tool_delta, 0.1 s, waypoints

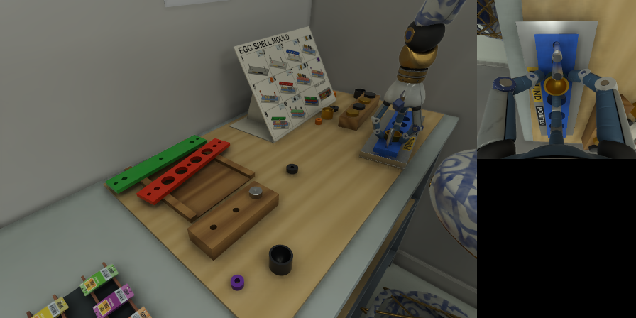R 408 367 649, 0 100 0, -39 0 92, 44, tips 0 -30 146, 26 15 146, -26 15 147. Base. Camera 425, -3 55 83, 100 5 0

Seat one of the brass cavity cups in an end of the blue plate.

R500500478500500500502t500499500i501501500m499500500 B500500500
